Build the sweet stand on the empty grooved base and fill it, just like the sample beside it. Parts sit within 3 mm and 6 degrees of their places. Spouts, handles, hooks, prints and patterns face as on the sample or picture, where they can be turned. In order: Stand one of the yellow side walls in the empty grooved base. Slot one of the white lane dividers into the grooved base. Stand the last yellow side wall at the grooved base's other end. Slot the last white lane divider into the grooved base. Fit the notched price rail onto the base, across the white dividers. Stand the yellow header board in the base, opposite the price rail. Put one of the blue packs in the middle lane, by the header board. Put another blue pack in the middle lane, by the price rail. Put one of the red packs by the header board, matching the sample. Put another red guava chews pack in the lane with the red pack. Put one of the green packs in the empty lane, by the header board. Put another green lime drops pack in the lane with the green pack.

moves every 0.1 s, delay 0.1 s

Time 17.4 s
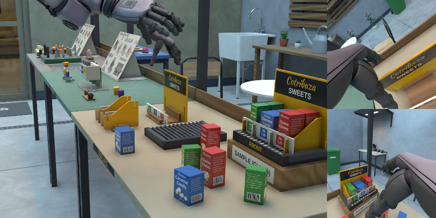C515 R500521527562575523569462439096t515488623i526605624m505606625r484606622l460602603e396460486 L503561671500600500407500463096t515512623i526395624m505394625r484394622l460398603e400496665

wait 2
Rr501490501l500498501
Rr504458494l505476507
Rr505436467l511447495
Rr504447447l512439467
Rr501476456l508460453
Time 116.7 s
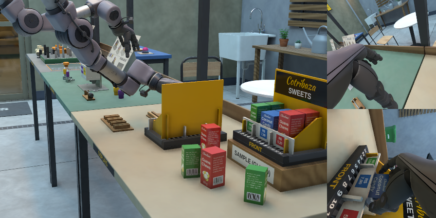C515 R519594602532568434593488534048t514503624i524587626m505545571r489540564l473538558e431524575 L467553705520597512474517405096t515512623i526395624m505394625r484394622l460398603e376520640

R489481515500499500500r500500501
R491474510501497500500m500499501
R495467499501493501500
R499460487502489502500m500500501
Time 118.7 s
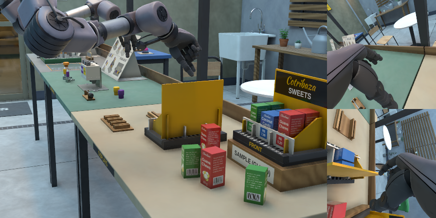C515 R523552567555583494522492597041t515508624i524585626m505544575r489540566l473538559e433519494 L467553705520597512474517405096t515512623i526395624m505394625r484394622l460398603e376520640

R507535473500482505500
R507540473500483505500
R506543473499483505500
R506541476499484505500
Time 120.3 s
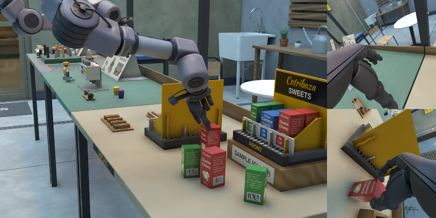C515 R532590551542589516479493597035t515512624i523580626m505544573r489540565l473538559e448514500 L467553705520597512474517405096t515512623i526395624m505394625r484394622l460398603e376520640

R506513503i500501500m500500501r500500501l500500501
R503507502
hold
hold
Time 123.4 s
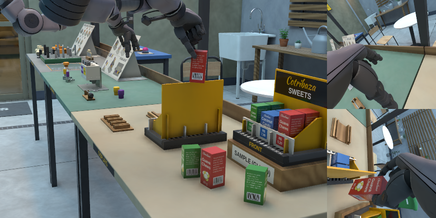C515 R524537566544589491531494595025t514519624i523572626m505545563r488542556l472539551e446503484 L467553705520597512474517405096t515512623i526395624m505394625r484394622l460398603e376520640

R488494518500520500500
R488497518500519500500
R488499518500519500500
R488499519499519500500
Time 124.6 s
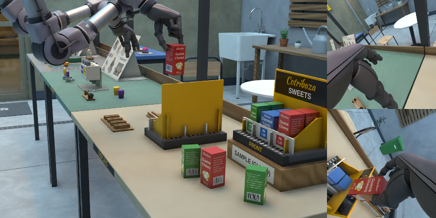C515 R508537587523590462591494541025t514519624i523572626m505545563r488542556l472540551e416535559 L467553705520597512474517405096t515512623i526395624m505394625r484394622l460398603e376520640

R495554506499506500500
R497554504500504499500
R498550502500503499500
R499544502500502500500
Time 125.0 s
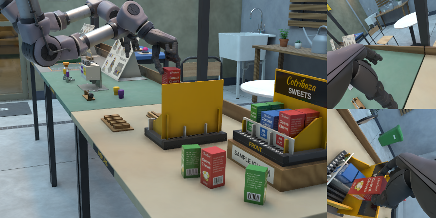C515 R506558590519589459595494531025t515519624i523572626m505545563r488543556l472540550e409536559 L467553705520597512474517405096t515512623i526395624m505394625r484394622l460398603e376520640

R499532502501501500500
R500521501
R500510500
R500503500500500500500
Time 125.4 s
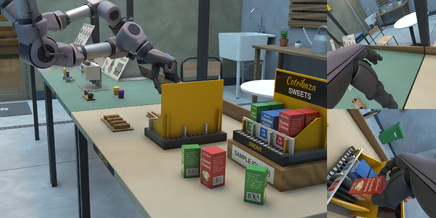C515 R506572591518589459596494529025t515519624i523572626m505545563r488543556l472540550e408536557 L467553705520597512474517405096t515512623i526395624m505394625r484394622l460398603e376520640

hold
hold
R500505495497500500500
R500512489495500500500
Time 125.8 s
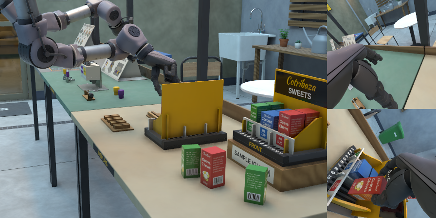C515 R506573591518589459596494528025t515519624i523572626m505545563r488543556l472540550e408536557 L467553705520597512474517405096t515512623i526395624m505394625r484394622l460398603e376520640

R501518487495500499500
R502521488497500499500
R502521491
R503518493
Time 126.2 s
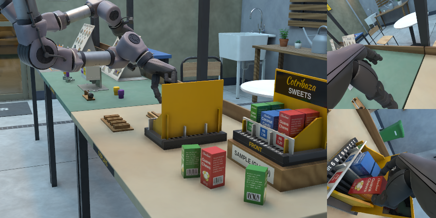C515 R506580586519586453596495529025t515519624i523572626m505545563r488543556l472540550e409537554 L467553705520597512474517405096t515512623i526395624m505394625r484394622l460398603e376520640

R502514497
R501510499
R500505500
hold
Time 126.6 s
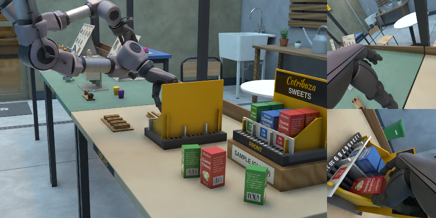C515 R507586584519586453596495529025t515519624i523572626m505545563r488543556l472540550e410537552 L467553705520597512474517405096t515512623i526395624m505394625r484394622l460398603e376520640

hold
hold
hold
Rt501512498m500500499
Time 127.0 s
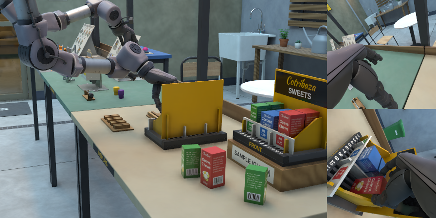C515 R507587584519586453596495529025t515519624i523572626m505545563r488543556l472540550e410537552 L467553705520597512474517405096t515512623i526395624m505394625r484394622l460398603e376520640

hold
hold
Rt501506499i500494499
Rt501500500i500500501m500500501
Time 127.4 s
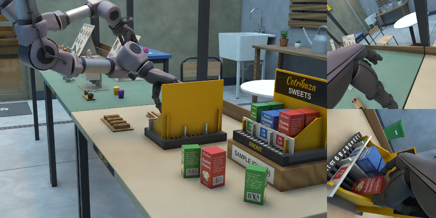C515 R507587584519586453596495529025t514519624i523572626m505545562r488543556l472540550e410537552 L467553705520597512474517405096t515512623i526395624m505394625r484394622l460398603e376520640

Rt501499500i500501500
hold
Rt500499500i500501499
Rt500499500
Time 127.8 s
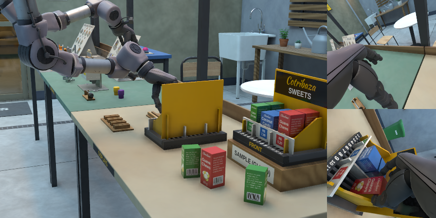C515 R507587584519586453596495529028t515516624i523574626m505545563r488543556l472540550e409537552 L467553705520597512474517405096t515512623i526395624m505394625r484394622l460398603e376520640

Rt500496500i500504500
hold
Rt500498500m500499502r500499502l500499502
Rm500499506r500499505l501498505
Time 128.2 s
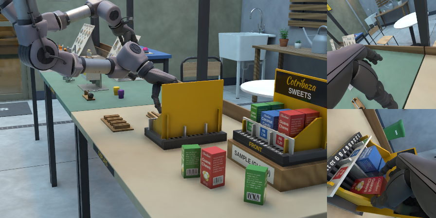C515 R507587584519586453596495529033t515514624i523577626m505545563r488543556l472540550e409537552 L467553705520597512474517405096t515512623i526395624m505394625r484394622l460398603e376520640

R499497502t500501500i500501500r500497507l501497506
R497490506m500500506r500498507l500498505
R496481510500501500500m500500505r500499505l500499504
R496475512m500500505r500500503l500500503
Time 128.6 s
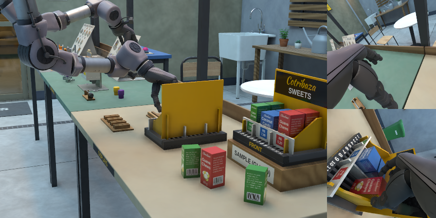C515 R506585585519586453596495529033t515514624i523578626m505544569r489540563l473537556e409537553 L467553705520597512474517405096t515512623i526395624m505394625r484394622l460398603e376520640

R498468506500502501500
R501462497501505501500r500500501
R505458487502508501500
R507454480502510500500
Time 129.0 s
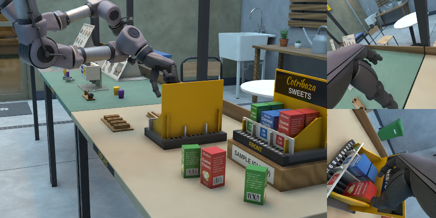C515 R505572588516587454597495525033t515514624i523579626m505544574r489540566l473537559e408536557 L467553705520597512474517405096t515512623i526395624m505394625r484394622l460398603e376520640

R510458473503512500500t500497500i500504500
R513469466505515500500t500494500i500506500
R514482461505518500500t500495500
R514493459505519500500
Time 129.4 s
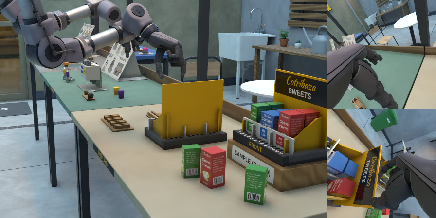C515 R509556577509590456600494508036t515512624i524582626m505544574r489540566l473537559e416536552 L467553705520597512474517405096t515512623i526395624m505394625r484394622l460398603e376520640

R514498460505518500500
R514499459505518499500
R514499460505518499500
R513500460505518499500
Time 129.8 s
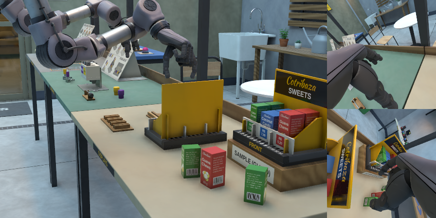C515 R514554560498593463598494481040t515509624i524584626m505544574r489540566l473537559e427535539 L467553705520597512474517405096t515512623i526395624m505394625r484394622l460398603e376520640

R514500460505518499500
R514500459505518498500
R514499459505518498500
R513500459505518498500
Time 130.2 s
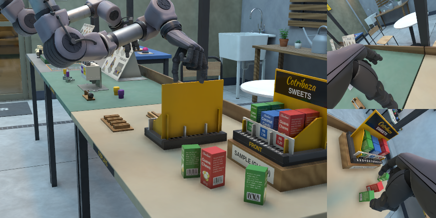C515 R519554543491596472589495455040t515509624i524584626m505544574r489540566l473537559e436530524 L467553705520597512474517405096t515512623i526395624m505394625r484394622l460398603e376520640

R514499459505518497500
R513500459505518497500
R513500459505518497500
R513500460504518497500
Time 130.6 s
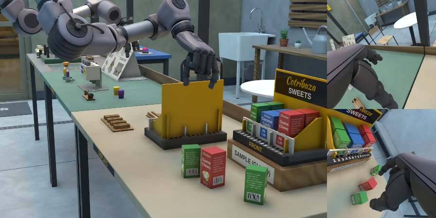C515 R525554526489598482574496433040t515509624i524584626m505544574r489540566l473537559e443522508 L467553705520597512474517405096t515512623i526395624m505394625r484394622l460398603e376520640

R512508462504517497500
R511522464504516497500
R509536468503514497500
R508544474502512497500
